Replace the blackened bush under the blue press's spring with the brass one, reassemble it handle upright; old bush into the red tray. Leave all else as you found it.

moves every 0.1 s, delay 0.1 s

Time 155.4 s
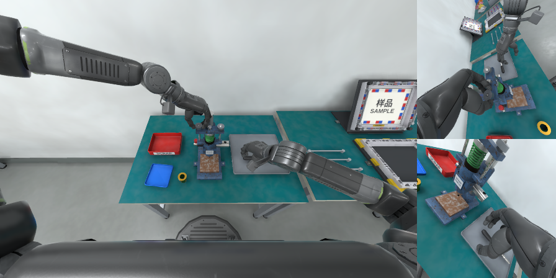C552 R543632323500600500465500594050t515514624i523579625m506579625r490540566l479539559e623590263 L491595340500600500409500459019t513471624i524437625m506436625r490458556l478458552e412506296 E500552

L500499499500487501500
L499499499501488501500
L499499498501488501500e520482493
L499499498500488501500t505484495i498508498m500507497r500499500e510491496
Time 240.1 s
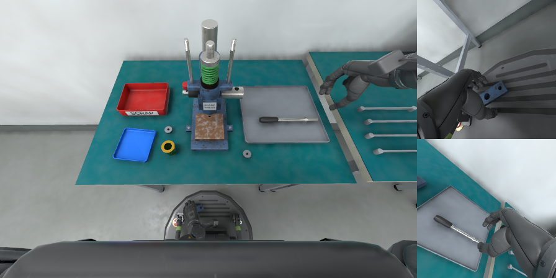C564 R585575319500600501499499600040t515519625i524574626m506575625r490540566l479539560e637550238 L480734243500600500541500409059t515489625i521414625m504416625r487416622l472415610e445624200 E500552

Lt500498500i500505500m500504500r500503500l500503500
Lt500497500m500501500l500501500
Lt501485498i500506499m500505499r500501500
Lt500499500i500501500m500501500
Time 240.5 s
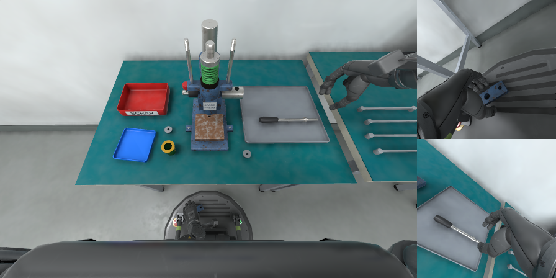C564 R585575319500600501499499600040t515519625i524574626m506575625r490540566l479539560e637550238 L480734243500600500541500409048t515483624i521420625m504420625r487419622l472417609e445624200 E500552

hold
hold
Lt500503500
hold
hold
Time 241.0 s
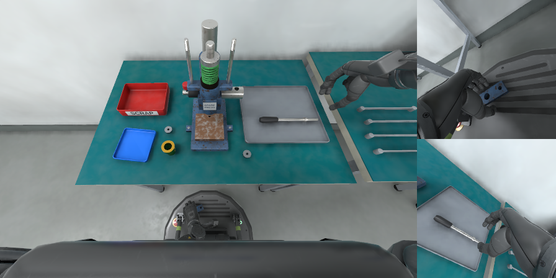C564 R585575319500600501499499600040t515519625i524574626m506575625r490540566l479539560e637550238 L480734243500600500541500409051t515486624i521420626m504420625r487419622l472417609e445624200 E500552

Lt500495500i500505500m500505500r500505500l500504500
hold
Lt500495500i500505500m500505500r500505500l500504500
Lt500496500i500506500m500505500r500505500l500504500
Lt500496500i500506500m500505500r500505500l500504500
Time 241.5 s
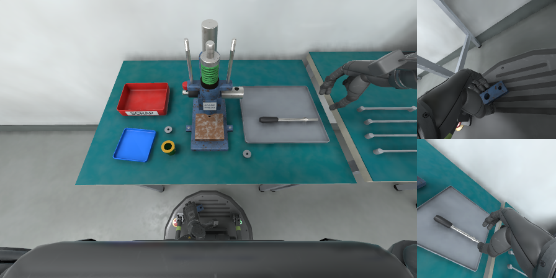C564 R585575319500600501499499600040t515519625i524574626m506575625r490540566l479539560e637550238 L480734243500600500541500409039t515481625i521427626m504426625r487425622l472422609e445624200 E500552

Lt500496500i500506500m500505500r500505500l500504500
Lt500495500i500506500m500505500r500505500l500504500
Lt500495500i500506500m500505500r500505500l500504500
Lt500495500i500501500m500505500r500505500l500505500
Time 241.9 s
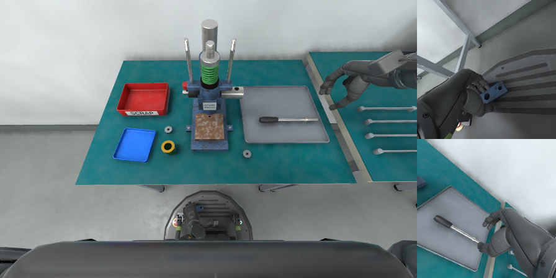C564 R585575319500600501499499600040t515519625i524574626m506575625r490540566l479539560e637550238 L480734243500600500541500409030t515477625i521432626m504432626r487432622l472428609e445624200 E500552

Lt500493498i500505498m500502499r500506500l500508500
Lt502480494i500511496m500504498r500503499
Lt503468488i499518494m500507496r501505498
Lt503466487i499518494m500508497r501505498
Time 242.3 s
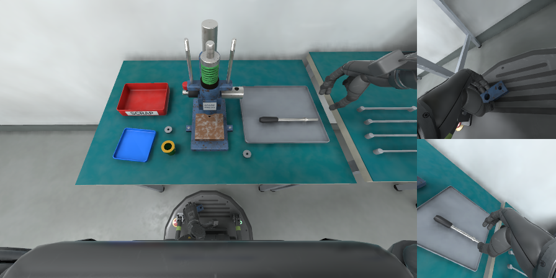C564 R585575319500600501499499600040t515519625i524574626m506575625r490540566l479539560e637550238 L480734243500600500541500409027t516475624i521433625m504433625r487433622l472435609e445624200 E500552

Li499519494m500509497r500505499l501502500
Lr500504499
Li500520494
Lr501505499
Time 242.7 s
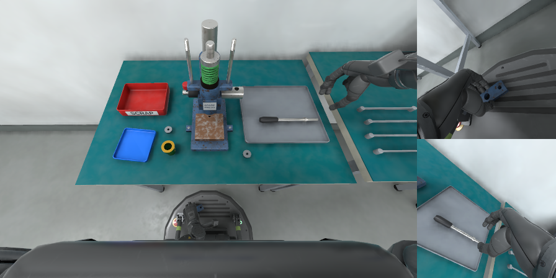C564 R585575319500600501499499600040t515519625i524574626m506575625r490540566l479539560e637550238 L480734243500600500541500409026t516474624i521433625m504433625r487434622l473437609e445624200 E500552

L499497500
L500492500
L500488500
L500485500
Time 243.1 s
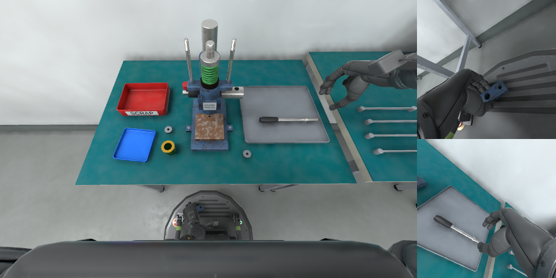C564 R585575319500600501499499600040t515519625i524574626m506575625r490540566l479539560e637550238 L480731243500600500541500409026t516474624i522433626m504433625r488434622l473437609e443624198 E500552

L499487500
Lt501468488
hold
hold
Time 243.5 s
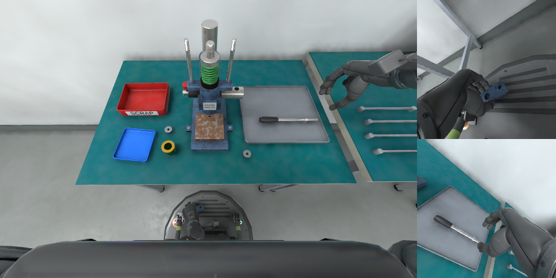C564 R585575319500600501499499600040t515519625i524574626m506575625r490540566l479539560e637550238 L479728243500600500541500409026t516474624i522433626m504433625r488434622l473437609e441623196 E500552

hold
L497493499e493499498
L494487498
L490485497
L488486497500501500500
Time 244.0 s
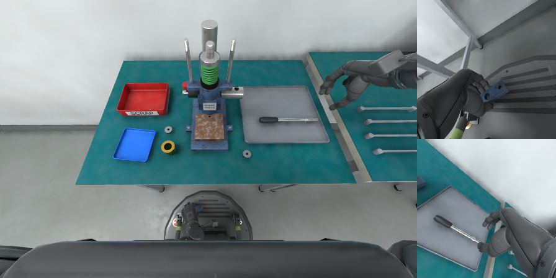C564 R585575319500600501499499600040t515519625i524574626m506575625r490540566l479539560e637550238 L478725242500600500541500409026t516474624i522433626m504433625r488434622l473437609e437622194 E500552

L485488497
L483489497500501500500
L482490495500501500500
L482491495500501500500
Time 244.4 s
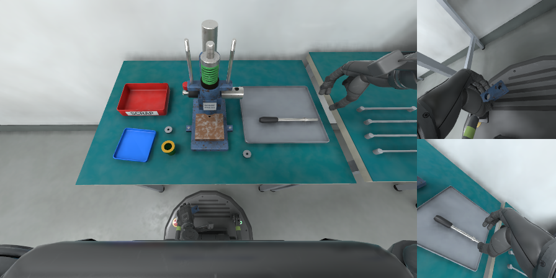C564 R585575319500600501499499600040t515519625i524574626m506575625r490540566l479539560e637550238 L472721241500600500540500408026t516474624i522433626m504433625r488434622l473437609e430619190 E500552

L488494497
Lt500468488m501509497r500506498
hold
hold
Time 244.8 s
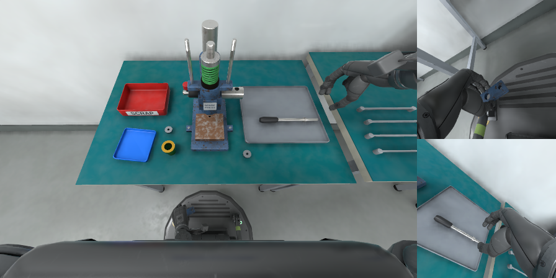C564 R586575319500600501499499600040t515519625i524574626m506575625r490540566l479539560e637550238 L468719240500600500539500408026t516474624i522433626m504433625r487434622l473437609e427617188 E500552

L491490497
L482480495
L475477492
L474480492
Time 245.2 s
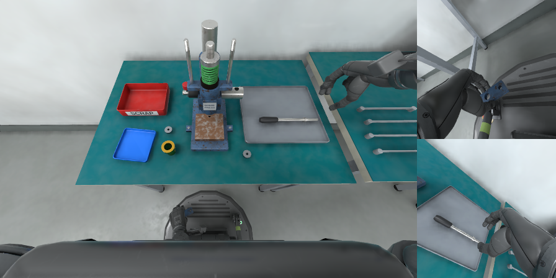C564 R585575319500600501499499600040t515519625i524574626m506575625r490540566l479539560e637550238 L463714238500600500539500408026t516474624i522433626m505433625r487434622l473437609e420613185 E500552

L470485491e471484494
L468488490e471484497
L466491489
L465492489
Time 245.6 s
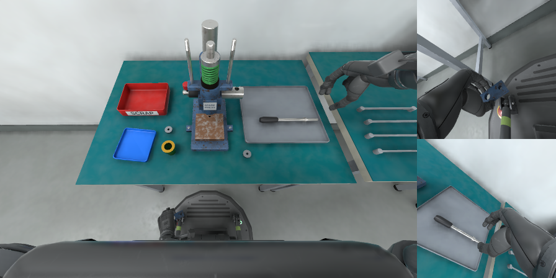C564 R586575319500600501499499600040t515519625i524574626m506575625r490540566l479539560e637550238 L451708234500600500539500408026t516474624i522433626m505433625r487434622l473437609e408606182 E500552

L465493489
L465492489
L465492489
L467492490
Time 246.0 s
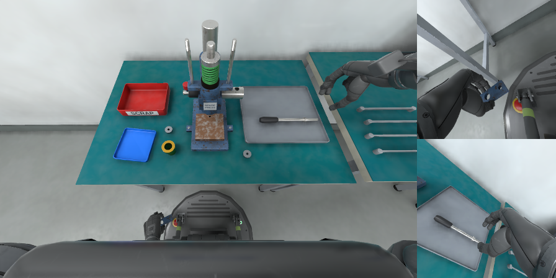C564 R586575319500600501499499600040t515519625i524574626m506575625r490540566l479539560e637550238 L437706229500600500539500408026t516474624i522433626m505433625r487434622l473437609e399598181 E500552

L479495493
hold
hold
L500499501
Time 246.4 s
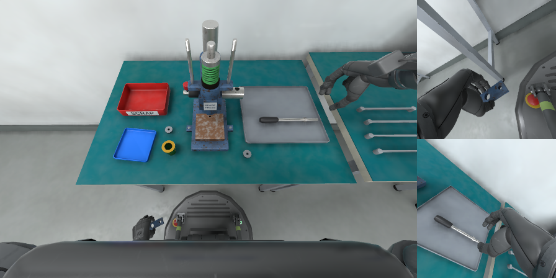C564 R586575319500600501499499600040t515519625i524574626m506575625r490540566l479539560e637550238 L430704227500600500539500408026t516474624i522433626m505433625r487434622l473437609e395595181 E500552

hold
R499496501 L500496501
R499490500e499494500 L500491502e504492492
R500484500e499488499 L500485502501500500500e508485486
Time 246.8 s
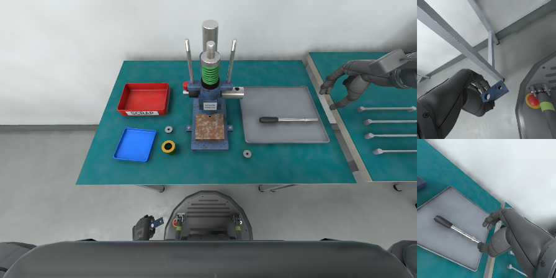C564 R585575319500600500499500600040t515519625i524574626m506575625r490540566l479539560e637551239 L430704228500600500539500408026t516474624i522433626m505433625r487434622l473437609e396595181 E500552

R500478499501500500500e498484498 L500480501e510480484
R499476499e498485501 L500476500e509478484
R500473501e497485502 L499473501e507476484
R500475502e497484503 L500474501e507477485
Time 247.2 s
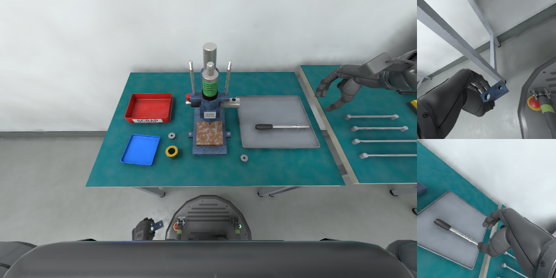C561 R586575325500600501499499600040t515519625i524574626m506575625r490540566l479539560e636555246 L430705235500600501539501408026t516474624i522433626m505433625r487434622l473437609e399597181 E500552

R500477502e497484501 L500476501t499468488r501506498e507479488
R499480501e497483500 L500478500e507480489
R499479501e497482500 L499478500e506479490
R499478501e497482500 L500477500e506479490
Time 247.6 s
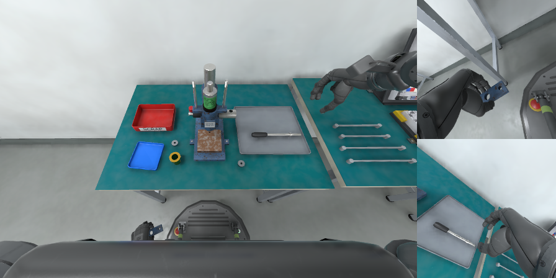C558 R586577330500600501499499600040t515519625i524574626m506575625r490540566l479539560e635559251 L430707240500600501539501408026t515474624i522433626m505433625r488433622l473437609e401600182 E500552

R500477501e497481500 L500476500e507478490
R500477501e498480499 L500476500e507478489
R499480501e498481499 L500478500e507480491
R499480502e498482500 L499478500e507480491
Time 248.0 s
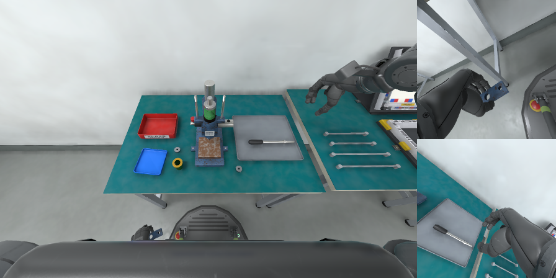C556 R586578336500600501499499600040t515519625i524574626m506575625r490540566l479539560e634562257 L429708246500600501539501408026t515474624i522434626m505433625r488433622l473437609e405601183 E500552

R499480502e498482500 L500479500e507480492
R500479502e498481499 L500478501e508480492
R500479501e498480500 L500477500e509479491
R499480501e498481500 L499478499e509479491
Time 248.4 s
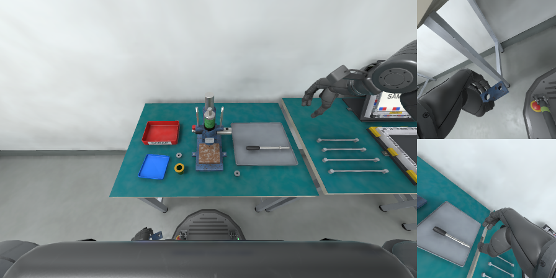C554 R586580340500600501499499600040t515519625i524574626m506575625r490540566l479539560e633564260 L430709249500600501539501408026t515474624i522434626m505433625r488433622l473437609e408603184 E500552

R499480501e498481500 L499478499e509479491
R499479502e498481500 L500478500t501468488i498519493e511479491
R499479502499500500500e498480501 L500478500499500500500e513479490
R499480502e498481500 L499479500e516480490
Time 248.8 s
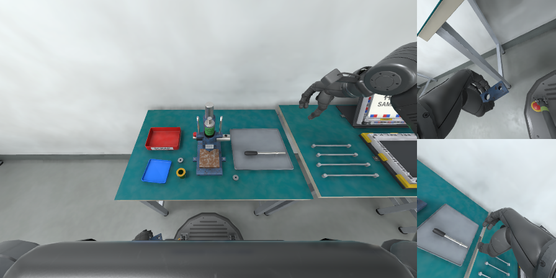C553 R586581343500600501499499600040t515519625i524574626m506575625r490540566l479539560e632566263 L429710252500600500539500408026t515474624i520433626m504433625r488434622l473437609e412604183 E500552

R500483501e499482498 L500482500e518482491
R500488501e499486497 L500487500e520486492
R500494501 L500492500e520493493
Le514498494
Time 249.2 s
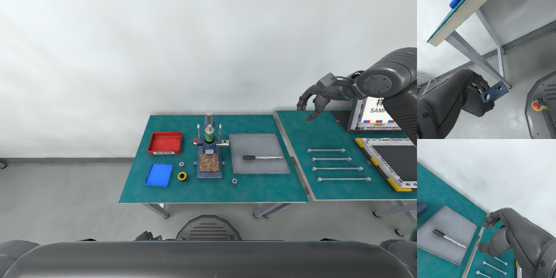C552 R586584344500600500499500600040t515519625i524574626m506575625r490540566l479539560e631568264 L429713253500600500539500408026t515474624i520433625m504433625r488434622l473437609e420606181 E500552

R499499501
L499498501
hold
hold
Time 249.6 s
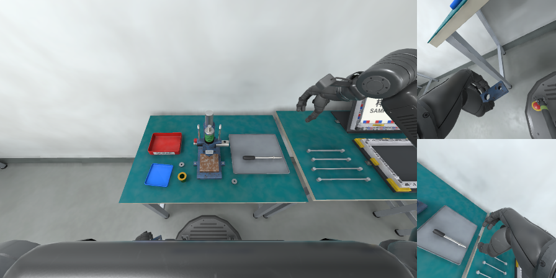C552 R586583344500600500499500600040t515519625i524574626m506575625r490540566l479539560e631568264 L429712253500600500539500408026t515474624i520433625m504433625r488434622l473437609e422606180 E500552

L494486503500502500500
L485467506500504500500
L479453508500505500500
L478450508500506500500e450464501
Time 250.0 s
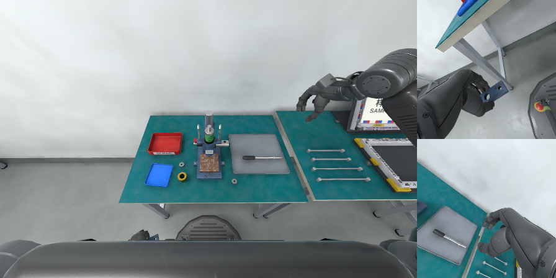C552 R586583344500600500499500600040t515519625i524574626m506575625r490540566l479539560e631568264 L424701254500600500534500406026t515474624i520433625m504433625r488434622l473437609e411599179 E500552

L479450508500506500500
L479450508500506499500
L483458507500505499500
L488471505500504500500e473473510
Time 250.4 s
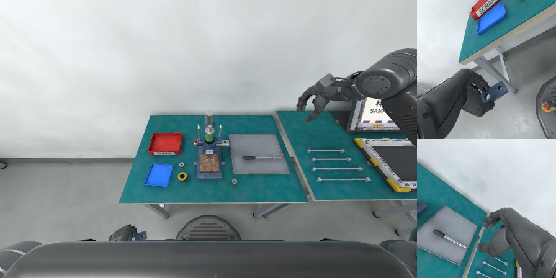C552 R586583344500600500499500600040t515519625i524574626m506575625r490540566l479539560e631568264 L417682257501600500526500404026t515474624i520433625m504433625r488434622l473437609e393583181 E500552

L492482504e473480517
L495485504499502500500e460478537
L494484504499502500500e447471561
L492483504500502500500e453470565
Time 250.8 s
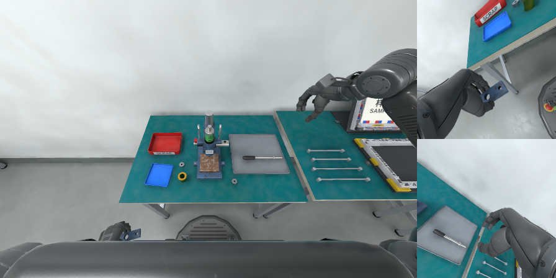C552 R586583344500600500499500600040t515519625i524574626m506575625r490540566l479539560e631568264 L414676258500600499524499403026t515474624i520433625m504433625r488434622l473437609e383576189 E500552

L492479507500502500500e463469566
L494471513500504500500e468464581
L498467521500506500500e476463589
L504469530500506500500e489472573
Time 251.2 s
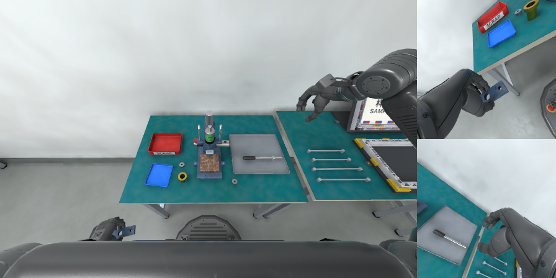C552 R586583344500600500499500600040t515519625i524574626m506575625r490540566l479539560e632568264 L412665263501600500518500402026t515474624i520433625m504433625r488434622l473437609e364559227 E500552

L511474536499506500500e497484542
L518479542500506501500e500499508
L522483545500506500500e502515485
L524485545500505500500e504532477
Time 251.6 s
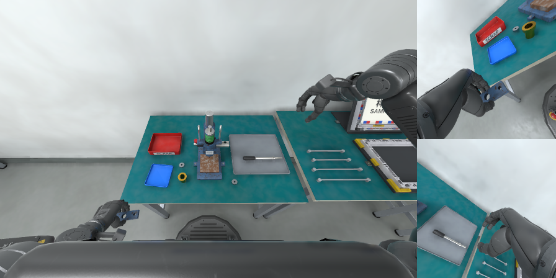C552 R586583344500600500499500600040t515519625i524574626m506575625r490540566l479539560e631568263 L418656279500600499510499401026t515474624i520433625m504433625r488434622l473437609e363557234 E500552

L526484545501506500500
L531486543501506500500
L535489537500505500500
L540491528500504500500
